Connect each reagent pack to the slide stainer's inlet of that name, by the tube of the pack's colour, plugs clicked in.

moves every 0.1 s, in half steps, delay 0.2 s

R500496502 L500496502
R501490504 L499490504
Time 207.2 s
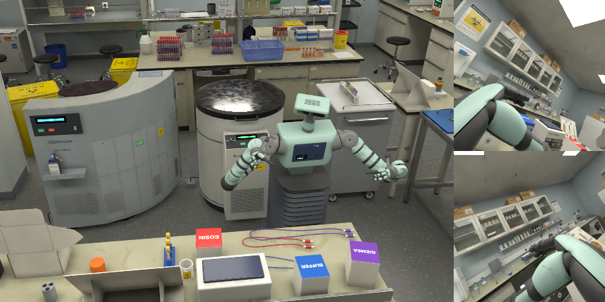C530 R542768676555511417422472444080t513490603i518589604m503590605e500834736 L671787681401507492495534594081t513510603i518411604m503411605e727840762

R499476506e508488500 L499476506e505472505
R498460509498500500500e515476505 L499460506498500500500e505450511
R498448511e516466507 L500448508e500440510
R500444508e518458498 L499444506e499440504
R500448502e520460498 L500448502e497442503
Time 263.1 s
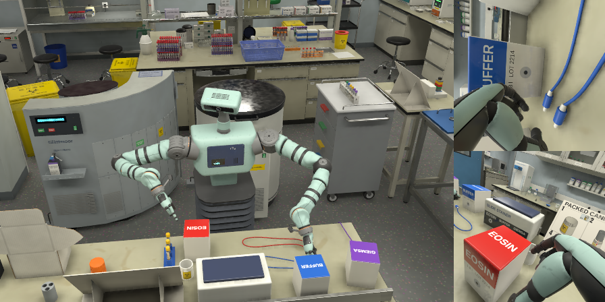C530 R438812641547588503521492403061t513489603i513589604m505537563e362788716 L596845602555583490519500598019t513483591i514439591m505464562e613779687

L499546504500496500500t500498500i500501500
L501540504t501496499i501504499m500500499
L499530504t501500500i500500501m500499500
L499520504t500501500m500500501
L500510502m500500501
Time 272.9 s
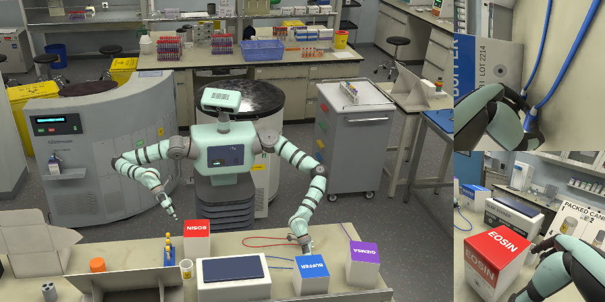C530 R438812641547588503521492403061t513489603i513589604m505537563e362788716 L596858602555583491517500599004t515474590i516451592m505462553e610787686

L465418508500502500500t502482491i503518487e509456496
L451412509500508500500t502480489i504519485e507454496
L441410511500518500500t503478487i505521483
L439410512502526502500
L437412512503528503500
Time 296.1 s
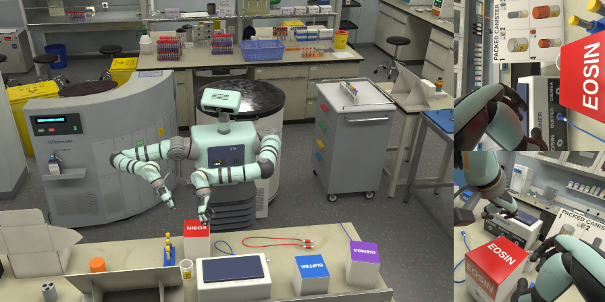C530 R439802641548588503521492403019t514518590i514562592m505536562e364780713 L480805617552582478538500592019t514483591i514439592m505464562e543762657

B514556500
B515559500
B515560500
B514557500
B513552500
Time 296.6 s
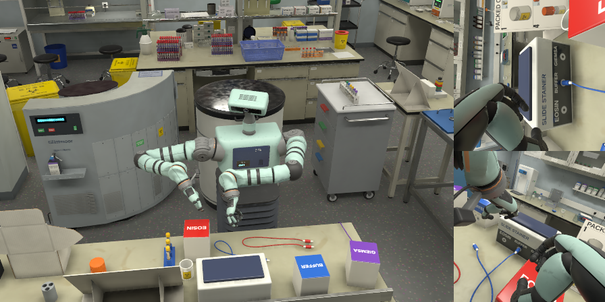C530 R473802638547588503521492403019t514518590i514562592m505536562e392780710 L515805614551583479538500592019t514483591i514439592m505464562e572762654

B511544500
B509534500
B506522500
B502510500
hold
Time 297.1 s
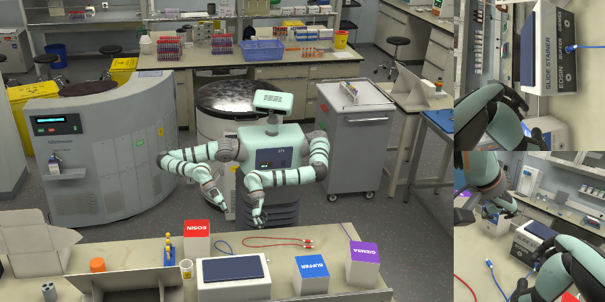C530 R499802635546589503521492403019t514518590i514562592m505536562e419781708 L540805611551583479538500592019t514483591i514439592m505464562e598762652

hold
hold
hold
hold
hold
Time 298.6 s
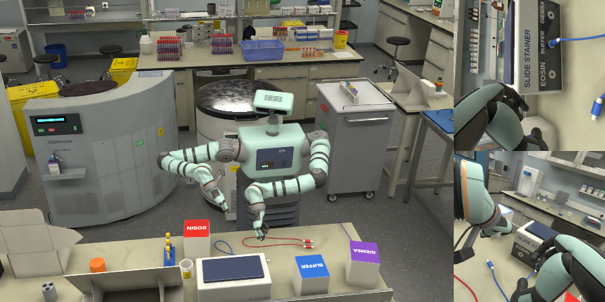C530 R499802635547588503521492403019t514518590i514562592m505536562e422781708 L540824611552583479538500593019t514483591i514439592m505464562e600772652

L502566502
L502554502
L505542503
L503522503
hold
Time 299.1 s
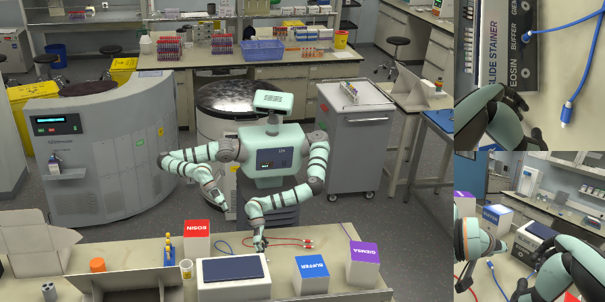C530 R499802635547588503521492403019t514518590i514562592m505536562e422781708 L540842611552583479538500592019t514483591i514439592m505464562e598784654

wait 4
L502496502
hold
hold
L501520504t500498500i500502500
L497542505500498500500t500496499i500504499
L497546505t500498500i500501500
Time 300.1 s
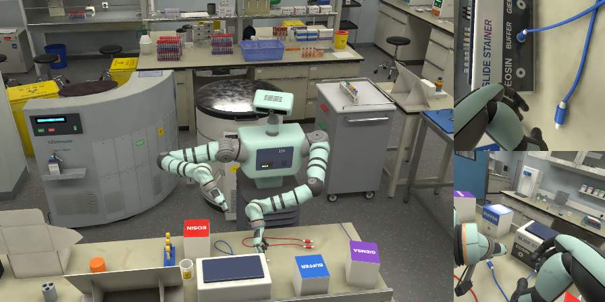C530 R499802635547588503521492403019t514518590i514562592m505536562e422781708 L541845611552583479538500592019t514483591i514439592m505464562e598785654

L499538504t500497499i500503499
L501530504t500501500i500499500
L501520504t500501500
L501510504
hold
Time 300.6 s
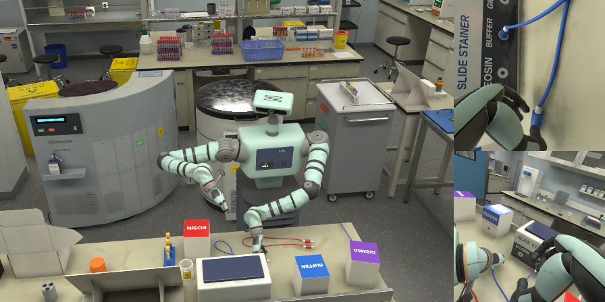C530 R499802635547588503521492403019t514518590i514562592m505536562e422781708 L540857611552583479537500593014t514479590i514442591m505464562e594792657

L502496502
hold
Lt500498500i500502500
L504496501t501495500i501505500
hold
Li500504500
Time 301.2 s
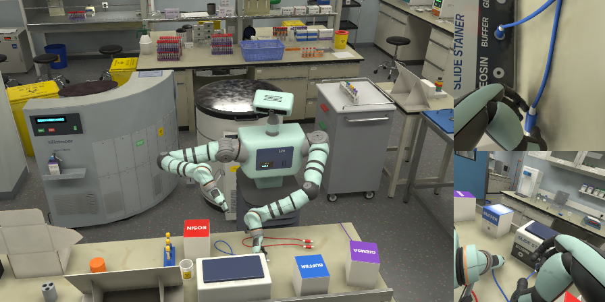C530 R499802635547588503521492403019t514518590i514562592m505536562e422781708 L540858611552583479537500593015t514480590i514442591m505464562e594793658

L502498502t500498500i500504500
Li500504500
Lt500498500i500504500
L502496502t500497500i500505500
Lt501497498i501504498
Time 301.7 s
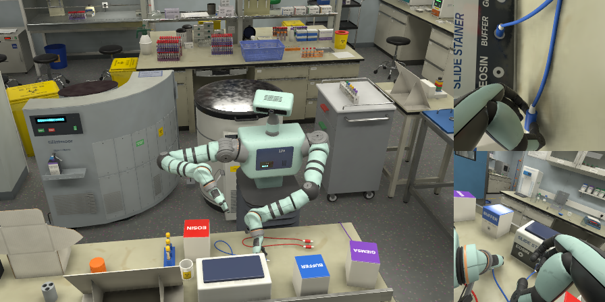C530 R499802635547588503521492403019t514518590i514562592m505536562e422781708 L540858611552583479537500593007t514475590i515448591m505464562e594793658

Lt501488494i502511493m500500498
Lt502480488i504518487m500500497
Lt503478487i505518487
Lt503477485i505520486m500500497
L502492502
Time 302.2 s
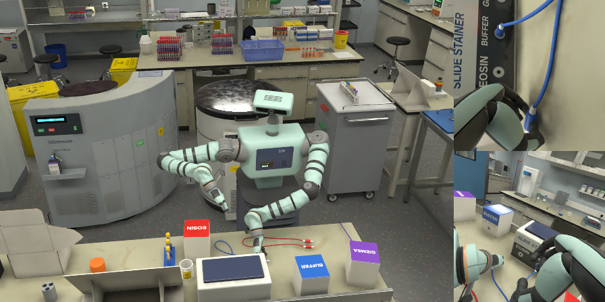C530 R499802635547588503521492403019t514518590i514562592m505536562e422781708 L540858611552583479537500593005t515474590i515450591m505463560e594793658

L508466500500506500500t503477485m500500497
L518438498500514500500
L532422495502524500500
R507496503498498502500 L545418492502532502500t502477484m500500498
R530496506495492507500 L553418490502534502500
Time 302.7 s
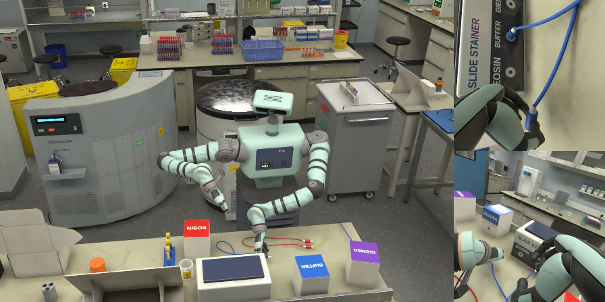C530 R499802635547588503521492403019t514518590i514562592m505536562e422781708 L543850610550583475545500590004t516474591i515450591m506463556e599789655

R556496504493484514500 L555420490502534500500
R565496488493482516500e511428420 L549430489502532500500t501478485m500499498e579444497
R561494470493484516500e520456407 L543438490502528502500e568450503
R559494460491484516500e532522397 L541440491502526502500e563456508
R568494448490478519500e549562378 L543430490502530502500
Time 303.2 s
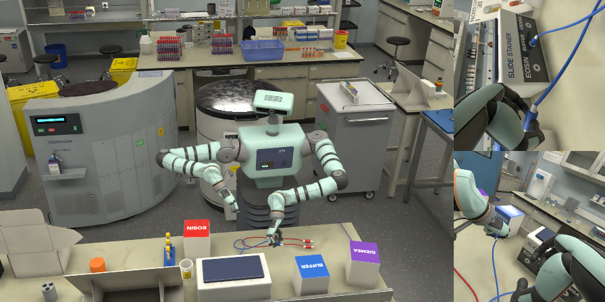C530 R510802633537593503533491406019t514518590i514562592m505536562e423770696 L555830607540584462570499571003t516472590i515450591m506463554e624774651

R581496441488474521500 L543430492502534502500
R588494437487474523500 L530454495502536502500
R588494435487474523500 L522488497502536502500
R586496436487472523500 L538524487502536502500
R584498434487472523500 L556548477502536502500
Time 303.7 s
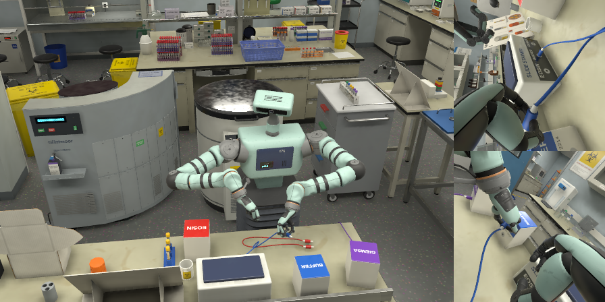C530 R527802619520598501552490415019t514518590i514562592m505536562e439780664 L564816604527585454587499550003t516472590i515450591m506462553e642763655

R582500435487474523500 L560554474500534502500
R579502433485474524500 L556548477500530502500
R579506433484474522500 L549538481500524502500
R577508432486474521500 L536526486500518500500
R575512432487474523500 L519512494
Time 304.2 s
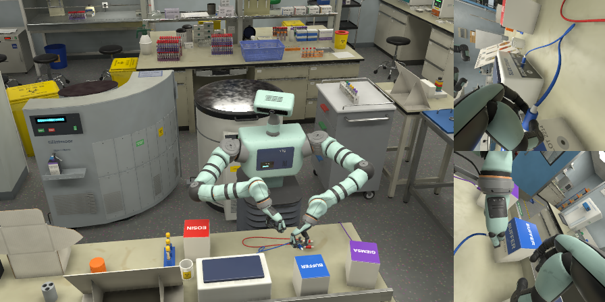C530 R550803597496600491575497434019t514518590i514562592m505536562e465781643 L578828597509586449599500517003t516472590i515450591m506462553e654767661

R573514431487474523500 L504502501500502500500
R571516431486474521500
R567518432486474521500
R560518437486476520500
R552516447487480517500
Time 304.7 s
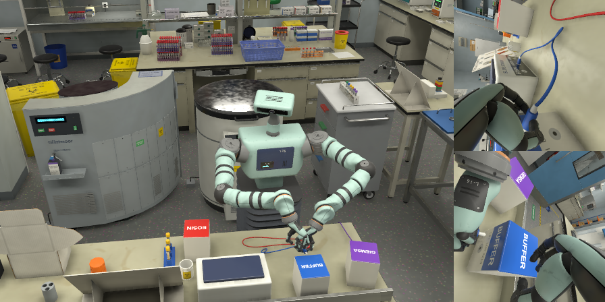C530 R570808577478595478588510454019t514518590i514562592m505536562e495779635 L581831596506586449599500512003t516472590i515450591m506462553e655767662

R542514458489484515500
R532510468490486510500
R517504486
hold
hold
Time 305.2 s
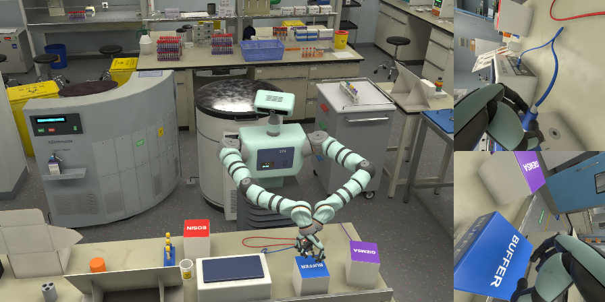C530 R581812564470589467593519468019t514518590i514562592m505536562e522773638 L582831596506586449599500512003t516472590i515450591m506462553e655767662

R495498503
hold
hold
R497496507 L497498505
R495496507
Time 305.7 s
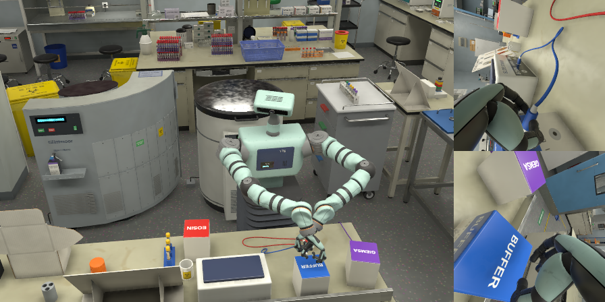C530 R581812563470589466593519468019t514518590i514562592m505536562e524772638 L581831596506586449599500512003t516472590i515450591m506462553e655767662

hold
L497496503
hold
hold
R497510505 L498514500502504500500
R495530503500500502500 L497538497508512500500
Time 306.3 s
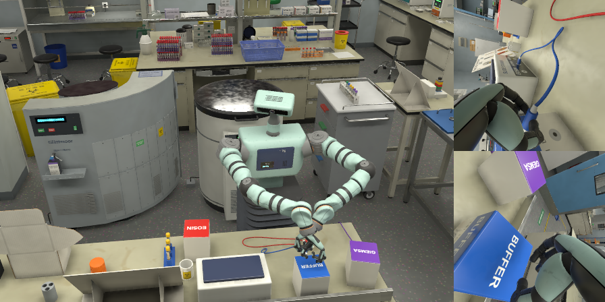C530 R581812564470589466593519468019t514518590i514562592m505536562e523773638 L581831596506586449599500512003t516472590i515450591m506462553e655767662

R495538503 L496552493510516500500
R497536505 L495558489510516500500t501479486i505521484
R497528503 L495552489508514500500
R497518505 L497540488506510501500
R495514505 L500528484
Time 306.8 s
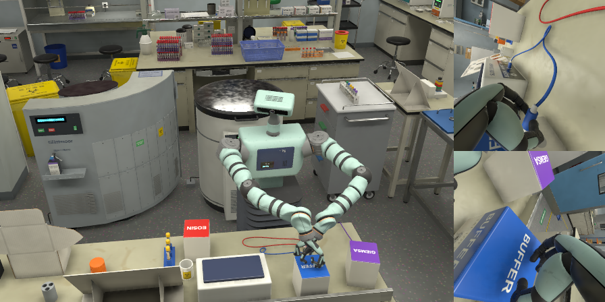C530 R581820564469589466593520468019t514518590i514562592m505536562e523776638 L580843594501589455600499501003t515472590i515450591m506462553e651776660

R495514505 L502516479500502500500
L501506485
Ri500501502
L500498500
Ri499502503
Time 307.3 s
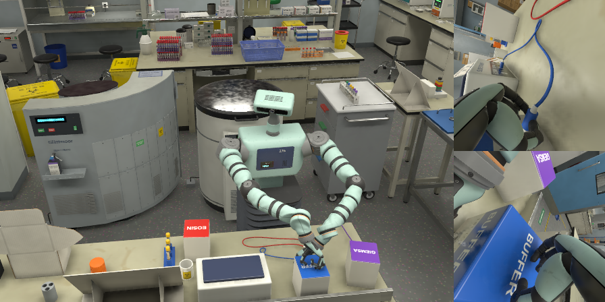C530 R581821563470589465593518467018t514518590i514561590m505536562e524777639 L580850589498591458600500496003t515472590i515450591m506462553e646786659

hold
Ri499502504
L500496500
L502496498
Ri499503503
hold
Ri499504504
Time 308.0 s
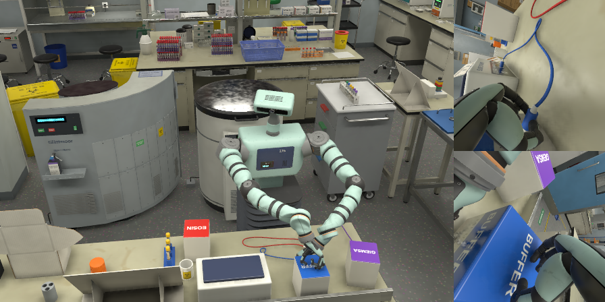C530 R581821563471589465593518467018t514518590i514560591m505536562e524777639 L581850589498590457600500496003t515472590i515450591m506462553e646786659

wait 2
L500498500
L502500498
Ri499505503 L501500496
L501498496
L499496494
Ri499505504 L498496492
L500496492
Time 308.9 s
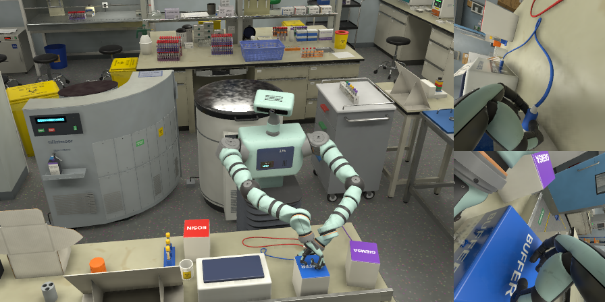C530 R581821563471589465593518467018t514518590i514561591m505536562e524777639 L581850588499590457600500496003t515472590i515450591m506462553e645787659

L499494494
L499494494
Ri499506503 L499496496
hold
hold
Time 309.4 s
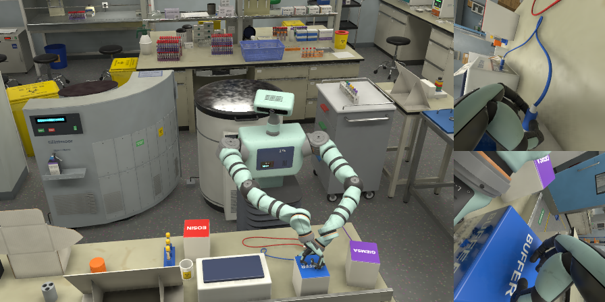C530 R581821563471589465593518467018t514518590i514561591m505536562e524777639 L581850587498591458600500496003t516472590i515450591m506462553e644787659

R495516505 L501496494500504500500
R495518505 L502496489500508500500
L501496487500510500500
R497518503 L501496485500510500500
L502496483500510500500
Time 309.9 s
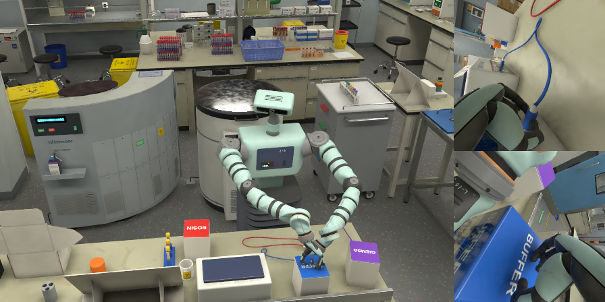C530 R581821564471589465593518467019t514518590i514562591m505536562e523777639 L581850586497591458600500492003t516472590i515450591m506462553e643788659

L502496483500510500500
Ri500505504 L504496481500508500500
L504498483500508500500t500479486i504520485
Ri500504504 L502498483
L503498485
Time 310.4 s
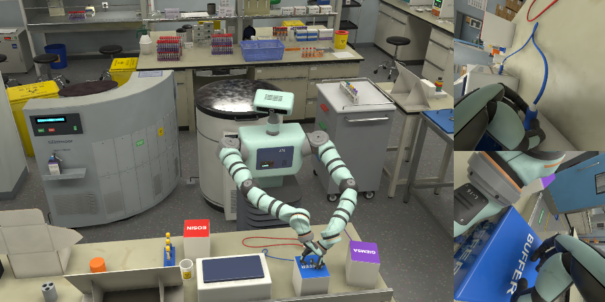C530 R581821564471589465593518467020t514518590i513563592m505536562e524777639 L581850584493590457599500484003t518472590i515450591m506462553e639790658

Ri500503503
Ri500503503
Ri500503503
hold
hold
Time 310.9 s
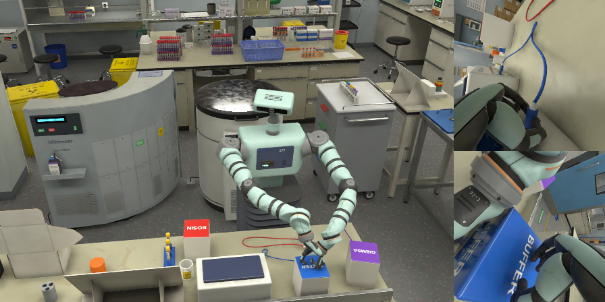C530 R581821564471589465593518467020t514517590i513563592m505536562e524777639 L581849583493589455599499483003t520472590i516450591m506462553e638791658

Ri500503502 L501500494506496499500
Ri500502502 L500500498506490501500
L499498504506488501500e510484498
L498498509504488499500
L498498509502492500500
Ri500505504
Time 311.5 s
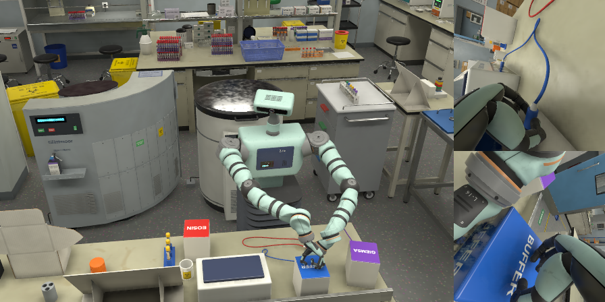C530 R581821564471589465593518467018t514517590i514560591m505536562e524777639 L581850584496590457599500490003t519472590i516450591m506462553e640789658

Ri500506504
hold
R489514507501500504500i499507505 Lt501483490i503516490
R469498519500498502500 L498496500t500494497i501506497
R444484535500498498500i500506504e393520479 L498496498t500501500i501500500
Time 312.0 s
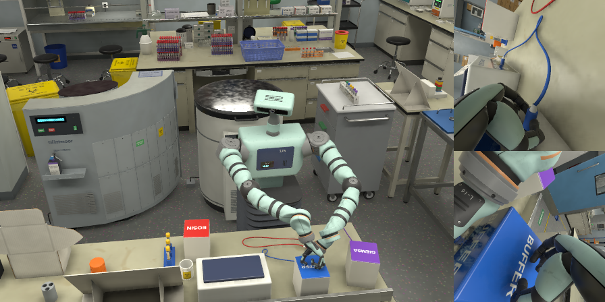C530 R581821563471589465593517468018t514518590i514560590m505536562e524777639 L582850584497590457600500493003t517472590i516450591m506462553e642788658

R420478546497498497500 L498496498t500501500i500499500
R408472555499496496500i501496498 L498496500t500502500i500499500
R407472560500496498500i500495497 Lt499502500i499498500
R409472559500496498500 L499494504500498500500t499505500i499495500m500500501
R410472557499496496500 L500480518498492498500t497510500i499490500m500501505
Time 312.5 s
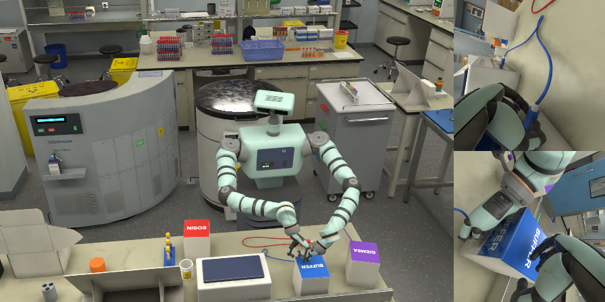C530 R566817573475589462594513469021t514517590i514566594m505536562e495782635 L581850584497590457600500493007t517475590i516449591m506462553e642787658

R410472557499496496500i500499499 L501466533498486498500t497508500i499492500m500500505
R409472559500496498500 L503470542498476498500t498504500i499495500m500500505
R409472559502496498500 L506480546497468497500t499500500m500500505
R410472557501496496500 L509488549500466498500
R410472555499496496500 L507492552500466498500
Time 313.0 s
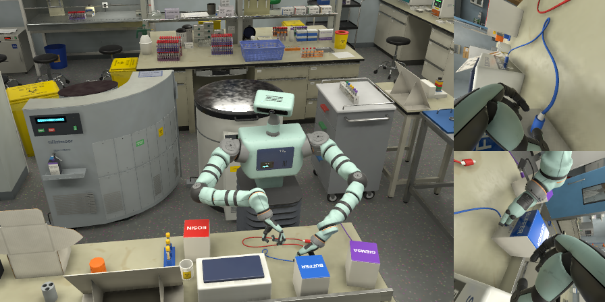C530 R542810588480589459596509473019t514518590i514562591m505536562e465782643 L582845589504590456600498505021t514484591i514439591m506463558e648778659

R410472555499496496500 L507496552500466498500t500499500
R412472556499496496500 L510496547498464498500m500500501
R413472558500496498500 L510496545496464499500
R414474556500496498500 L510498545496464499500
R421476550499496496500 L510498545498464498500e506524507
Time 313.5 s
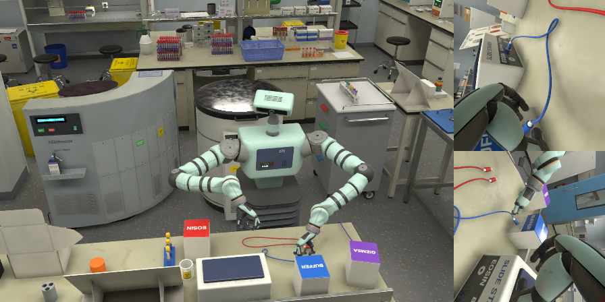C530 R517803602486589456597504476019t514518590i514562591m505536562e439774662 L584843602520589458593496537020t514483591i514439591m506463562e655773662

R432478544499498496500 L510500545497464497500
R445482537500498498500 L512502544497464497500
R459486530 L512502544497464497500
R479490517 L512504546497464497500
L512504546497464497500
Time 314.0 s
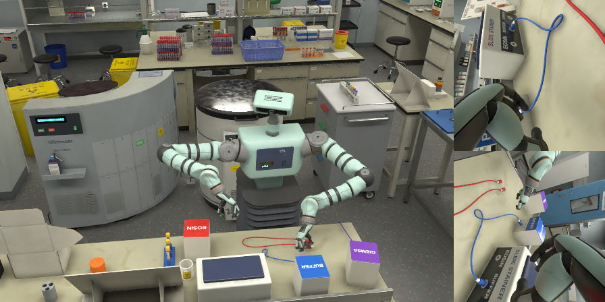C530 R497797615490588454598500479019t514517590i514562591m505536562e427755688 L588843614535587464575497566019t514483591i514439591m506463562e658780665

L510504545499464496500
L510504545499464496500
L510502545497464497500
L512504546497464497500e477530497
L512504546499464496500
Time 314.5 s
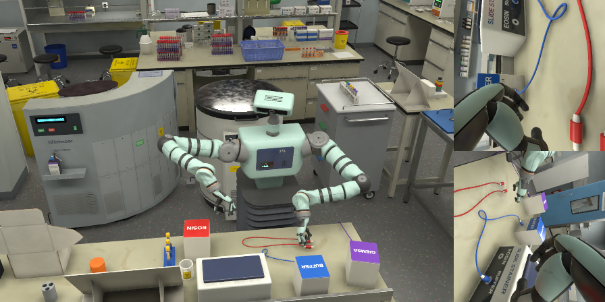C530 R494796616490588454598501479019t514517590i514562591m505536562e427748693 L591844626547585476549498587019t514483591i514439591m506463562e655789665

L512504546499464496500
L512504544499464496500
L511504541499468496500e474512492
L508502525499482496500
L502500510502494498500
